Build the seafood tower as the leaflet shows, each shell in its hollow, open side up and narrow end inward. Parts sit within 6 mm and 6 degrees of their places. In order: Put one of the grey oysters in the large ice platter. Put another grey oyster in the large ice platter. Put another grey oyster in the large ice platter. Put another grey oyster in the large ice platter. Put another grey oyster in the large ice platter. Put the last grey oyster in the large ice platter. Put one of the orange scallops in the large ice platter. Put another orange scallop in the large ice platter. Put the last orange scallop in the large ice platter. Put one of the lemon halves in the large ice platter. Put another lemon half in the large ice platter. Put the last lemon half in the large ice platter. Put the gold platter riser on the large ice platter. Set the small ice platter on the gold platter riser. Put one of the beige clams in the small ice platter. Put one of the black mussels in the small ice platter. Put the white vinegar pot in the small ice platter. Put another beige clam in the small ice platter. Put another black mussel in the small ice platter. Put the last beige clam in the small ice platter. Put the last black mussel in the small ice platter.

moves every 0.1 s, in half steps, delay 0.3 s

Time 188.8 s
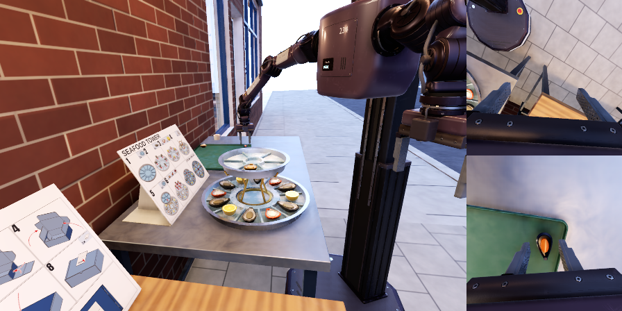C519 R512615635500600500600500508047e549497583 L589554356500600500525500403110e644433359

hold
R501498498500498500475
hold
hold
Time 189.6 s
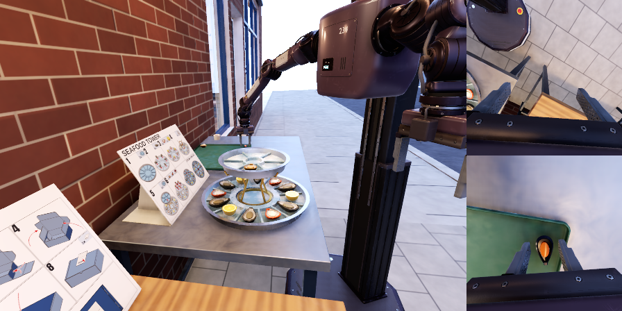C519 R512616635500600500600500509031e549498582 L589554356500600500525500403110e644433359

R503490499
R502480501
R500464500
R503452499
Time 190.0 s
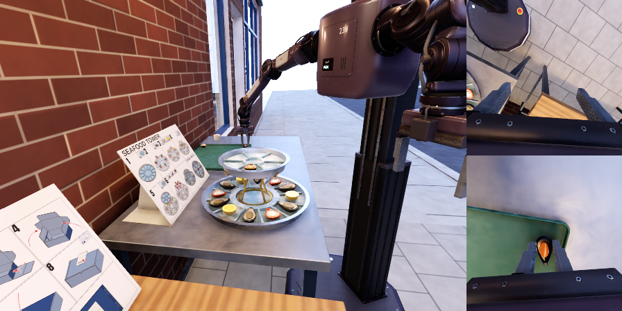C519 R512615635500600500600500509027e549498582 L589554356500600500525500403110e644433359

R504452497
R504458497
R504470497
R502480496
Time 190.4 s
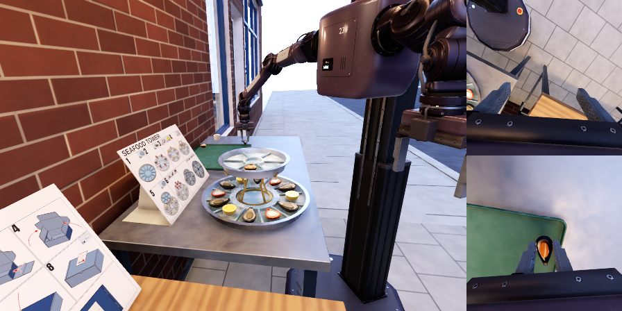C519 R512606635500600500600500509027e552490586 L589554356500600500525500403110e644433359

R501490498
hold
hold
hold
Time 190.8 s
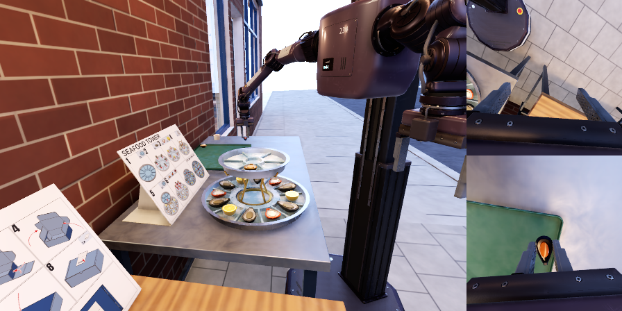C519 R512602635500600500600500509027e554487587 L589554356500600500525500403110e644433359

hold
hold
R502496496
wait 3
R502496487500502500500
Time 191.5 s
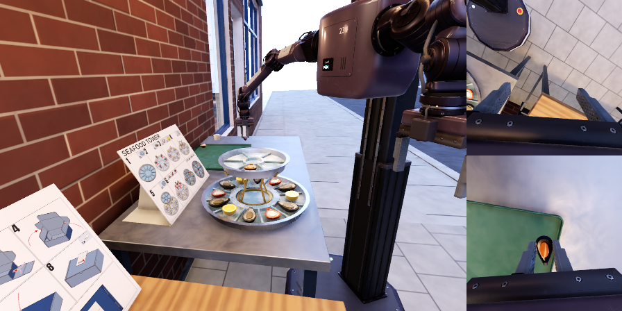C519 R512602634500600500600500509027e554487587 L589554356500600500525500403110e644433359

R498492472500504500500
R494484448502506501500
R489478424500508500500
R486472403500510500500
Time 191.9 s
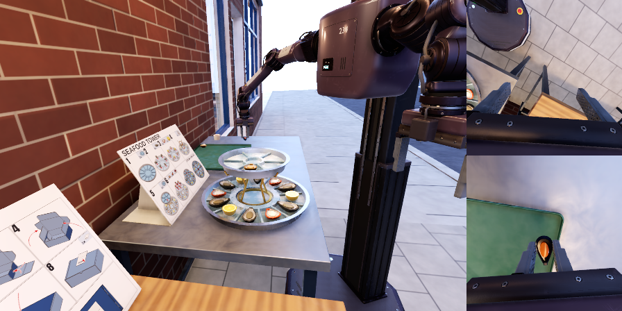C519 R512601630500600500600500507027e556485588 L589554356500600500525500403110e644433359

R485470387500512500500
R481468381498512499500
R481468381498512499500
R481470381498514499500
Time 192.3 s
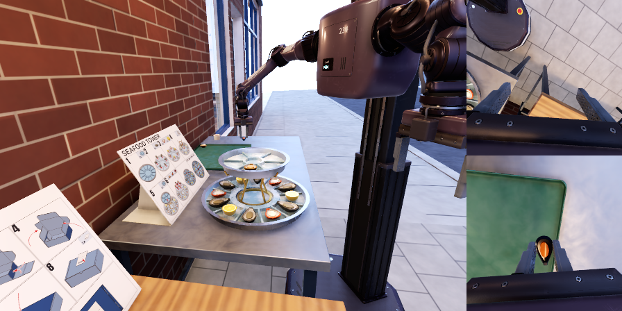C519 R509596611499600501600501500027e565481591 L589554356500600500525500403110e644433359

R481470381498514499500
R481470381500512500500
R481468381500512500500
R481468381500512500500
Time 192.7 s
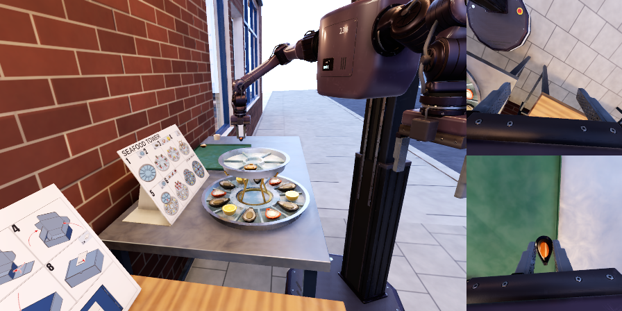C519 R503589582500600500599500488027e566480592 L589554356500600500525500403110e644433359

R481468381498512499500
R483470381498514499500
R483470381500514500500e431504472
R481468381500512500500e422500463
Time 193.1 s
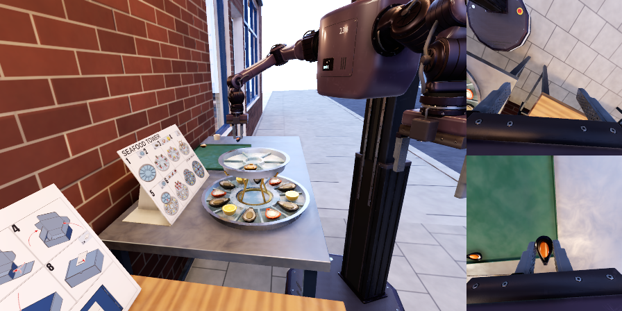C519 R500583558500600500598500480027e558481589 L589554355500600500525500403110e644433359

R481466381500512500500e421498456
R482468383500514500500
R482468383498514499500
R483468381498512499500e417486427
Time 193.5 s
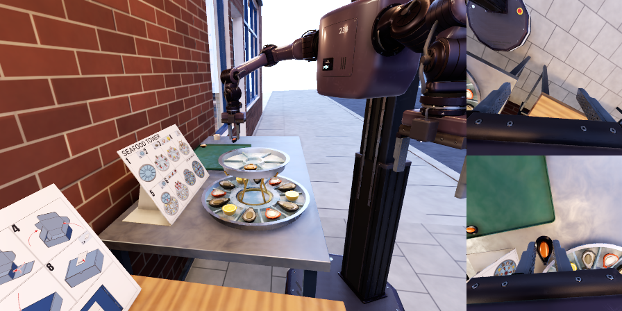C519 R495576532500600501596500470027e543482581 L589554355500600500525500403110e644433359

R484470380500512500500e419462415 Le497502496
R481472381500514500500e424446400
R481476382500514500500e434450391
R481480381500512500500e445466388
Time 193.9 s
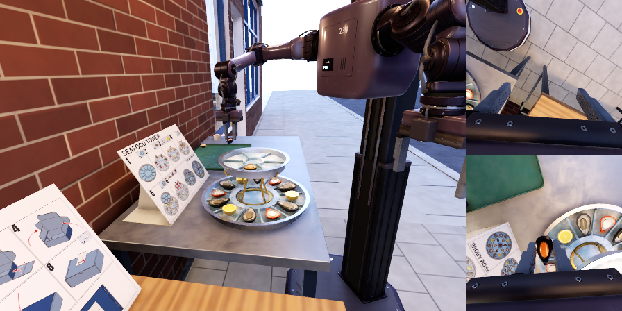C519 R491569505500600500592500461027e525478566 L589554355500600500525500403110e644433359

R481486381497512501500e456476384
R481490382497514501500e466488389
R481490381499514502500e475500384
R481488381499512502500
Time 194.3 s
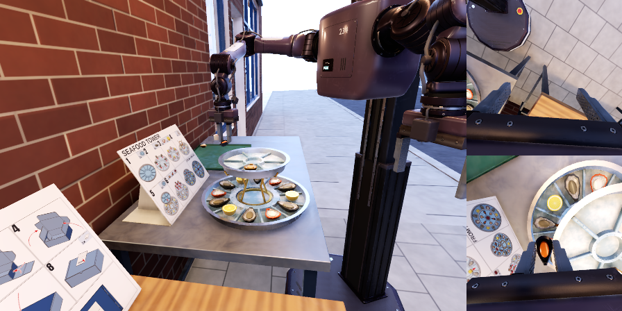C519 R486565478501600501588500452027e512469541 L589554355500600500525500403110e644433360

R483488381500512500500e496502378
R484490388498512499500e507494377
R484490397499512502500e517500384
R485490415499510502500e521512399
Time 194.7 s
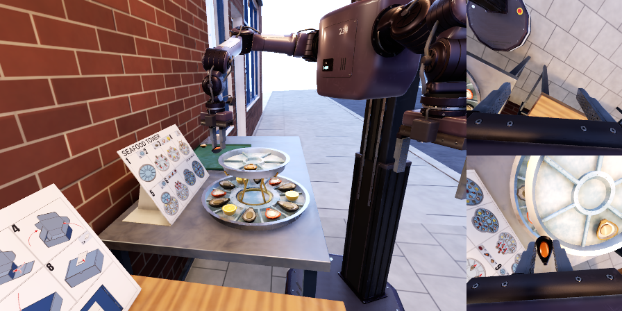C519 R482563451501600501582500443027e509469515 L589554355500600500525500403110e644433360

R491492436497506501500e522512422
R495494460497504501500
R497496479499504502500
R500498491
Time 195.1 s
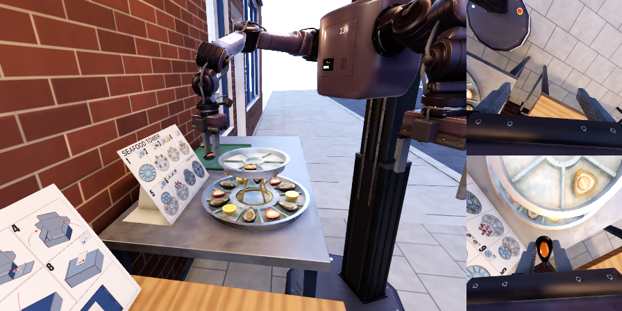C519 R478561430501600500578500437027e513470493 L589554355500600500525500403110e644433360

hold
hold
hold
hold
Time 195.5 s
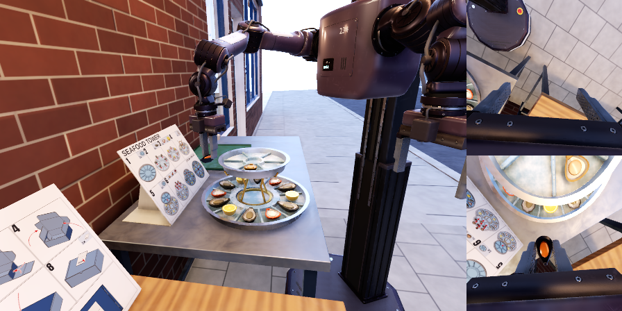C519 R478561427500600500577500436027e515470489 L589554355500600500525500403110e644433360

R502498505
R502500510
hold
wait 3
B499498502
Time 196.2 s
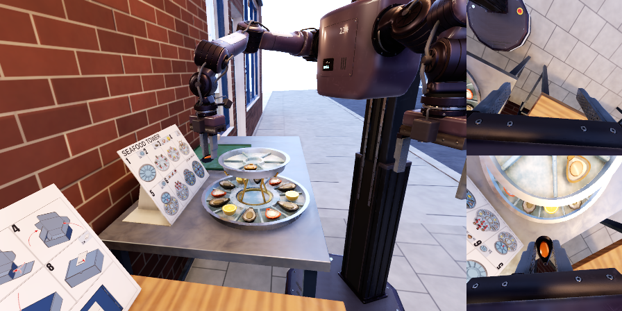C519 R478561428500600500577500436027e514470490 L589554355500600500525500403110e644433360

B495492506
B490484512
B486476517
B482469522
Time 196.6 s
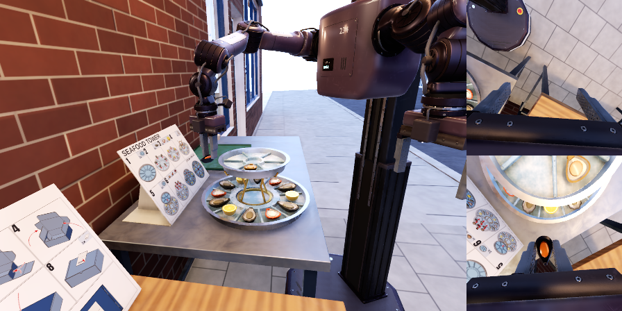C519 R478562428500600500577500436027e515470491 L590554356500600501526501403110e646433361

B479462526
B476457531
B473452535
B471448537
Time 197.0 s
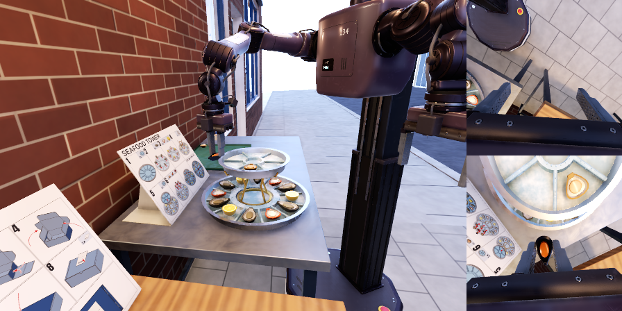C519 R485561435500600500581500442027e517470500 L602554370500600500532500405110e657433379

B470445540
B468442542
R500498504 B467440543
B467440542
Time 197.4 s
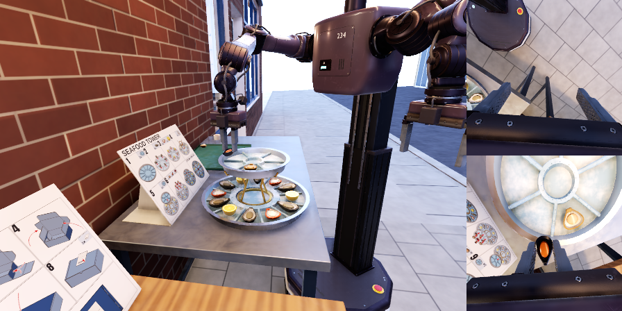C519 R498561447500600500588500453027e520470513 L622554398500600500545500410110e673433409

B468441542
B469443541
B470445540
B472449537
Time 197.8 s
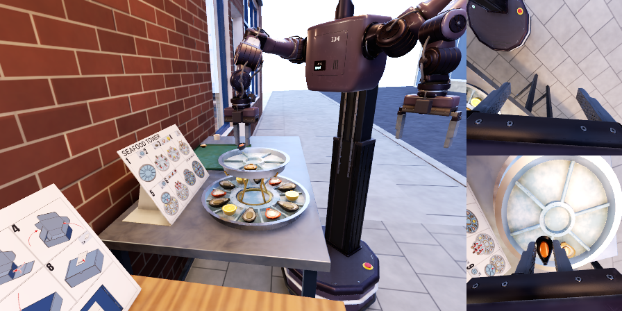C519 R507561460500600500593500463027e522470530 L636554426500600500555500416110e686433447

B474454533
B477459530
B480464526
B483471521
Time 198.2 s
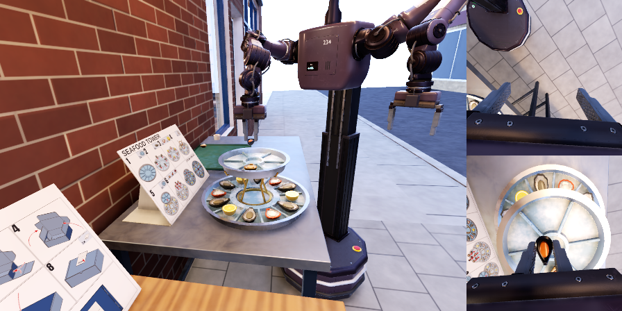C519 R514561473500600500597500474027e522470544 L646554454500600500564500423110e694433481

B487479515
B492486510
B496493505
hold
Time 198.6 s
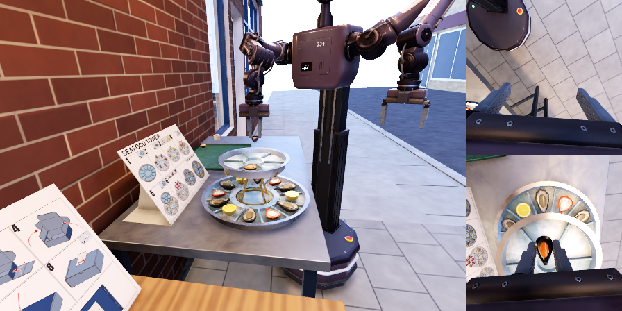C519 R518561482500600500598500481027e521471552 L651554472500600500569500428110e697433501

hold
hold
hold
hold
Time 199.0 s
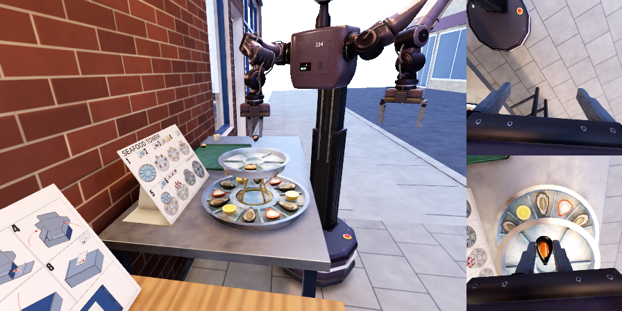C519 R518562482500600500598500482027e520471553 L651554473500600500569500428110e697433503

hold
hold
hold
hold
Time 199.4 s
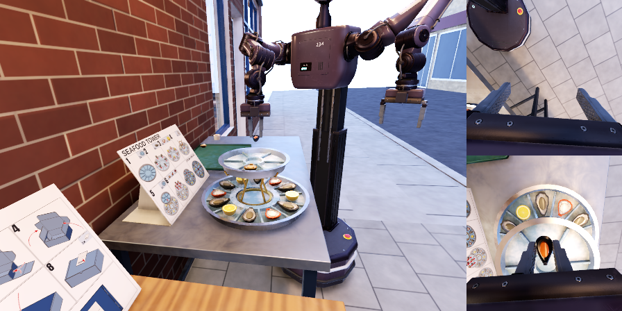C519 R518561482500600500598500482027e520470554 L651554473500600500569500428110e697433504

R499506502
R499516502
R500534500498498499500
R501548498
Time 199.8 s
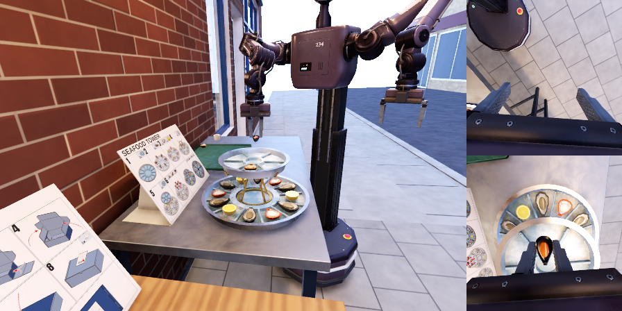C519 R518562482500600500598500482027e520471553 L651554473500600500569500428110e697433504

R500550500
R501542503
R500528504
R500516504499500502510
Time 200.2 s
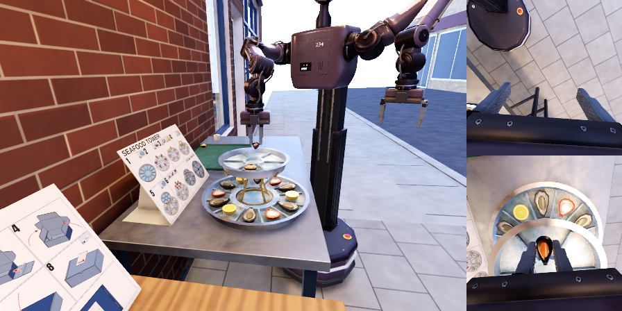C519 R518572481501600500598499482027e522477552 L651554473500600500569500428110e697433504

R502508505500500500508
R500502504500500500500
R500498504
hold
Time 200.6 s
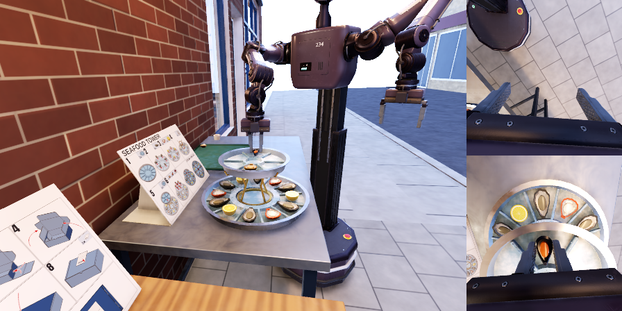C519 R518576481500600500598500482037e523480551 L651554473500600500569500428110e697433504

hold
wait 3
R501486503
R500472504500500500537
R498458514
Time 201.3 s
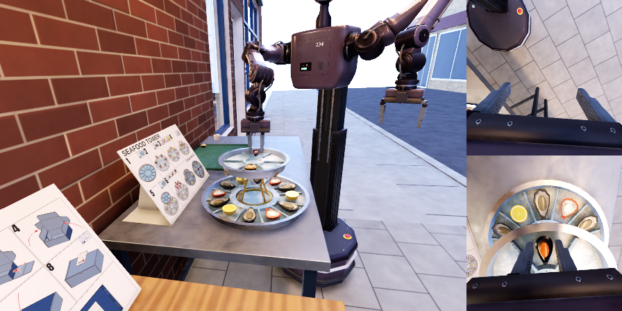C519 R518576481500600500598500482035e523480551 L651554473500600500569500428110e697433504

R495454529500498500500
R487472551500496500500e454470540
R481498577500494500500e442480557
R474516601501494498500e434490573
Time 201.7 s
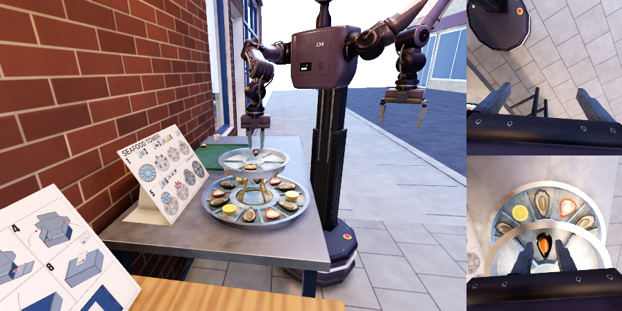C519 R518570482500600500598500483050e518475554 L651554473500600500569500428110e697433504

R472522615501494498500
R470524623500492500500
R470524623500490500500
R471524621500492500500e458500597
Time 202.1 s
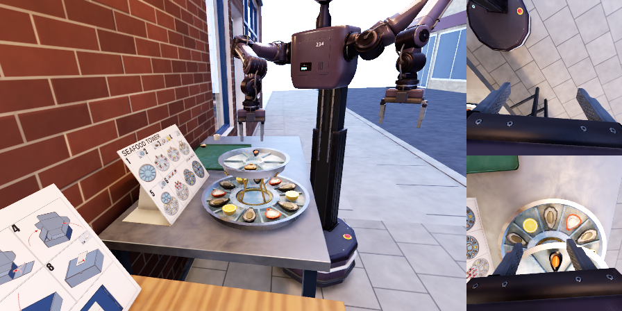C519 R513570500500600500599500487072e504471571 L651554473500600500569500428110e697433504

R472524620500492500500e469496598
R471524621501492498500e477500600
R470524623501492498500e484510603
R469522621500492500500e491522617
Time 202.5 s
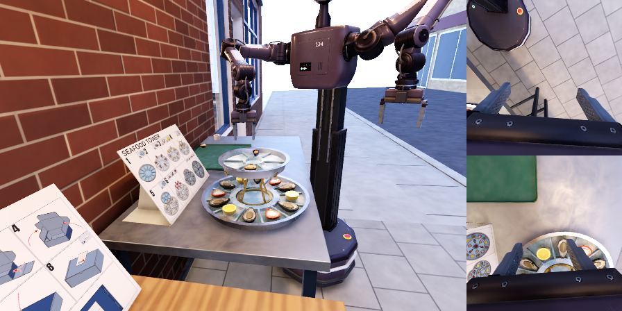C519 R505576530500600499600500494072e494471595 L651554473500600500570500428110e697433504

R470524623502492501500e501526620
R470522623502492501500e513530621
R472520620500492500500e524526618
R471522621500492500500e537524617
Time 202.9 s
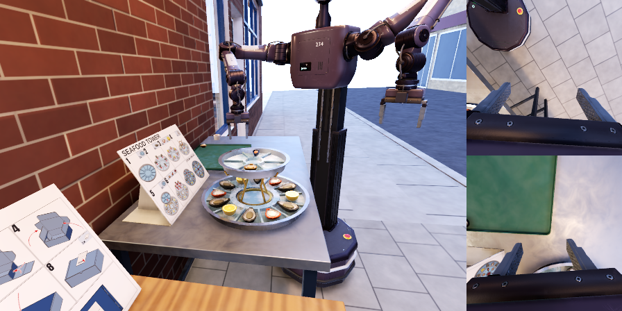C519 R500581554500600500600500500072e492475621 L651554473500600500569500428110e697433504

R469520621500492500500
R471520621500492500500
R471518621502492501500
R471520621502492501500e560504575
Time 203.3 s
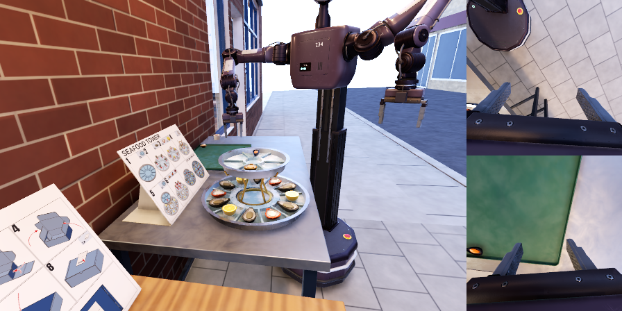C519 R493586580500600500600500506072e500480648 L651554473500600500569500428110e697434504

R470518619500492500500
R470518619500492500500
R471518621502492501500
R471516621500492500500
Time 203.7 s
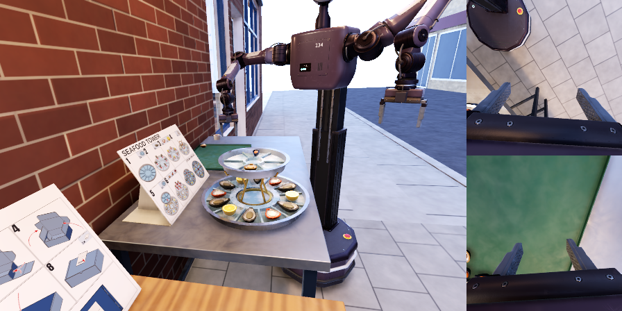C519 R486590607500600500599500512072e514482666 L651554473500600500569500428110e697433503

R471516621500490500500
R472516620502490501500
R470514619501492503500e524500514
R470514619499492502500e514502509
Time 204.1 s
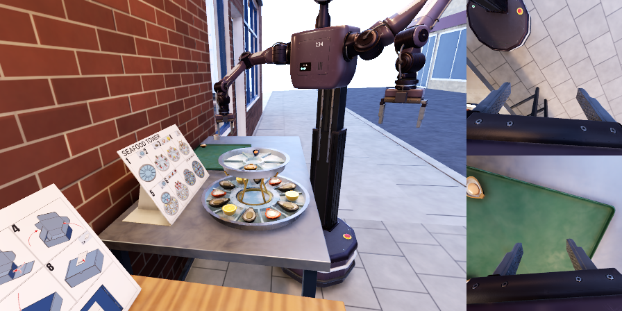C519 R479594634501600500598499518072e525482675 L651554473500600500569500428110e697433503

R472514620500492500500e498500499
R474514620502492501500e480490491
R472512620502492501500e466486479
R472512615500492500500e456494468
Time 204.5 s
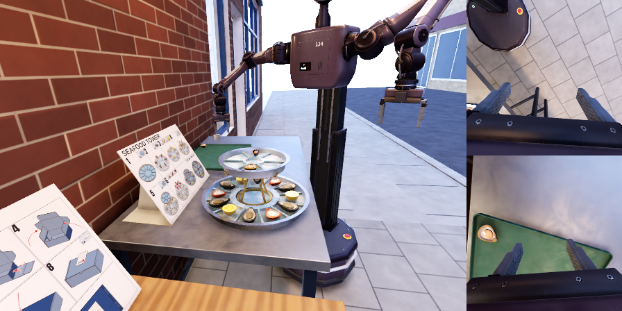C519 R472598661500600500597500525072e527481676 L651554473500600500569500428110e697433503

R474510605499494502500e456504468
R479508587501494503500e462512469
R484506570
R491502547502498501500
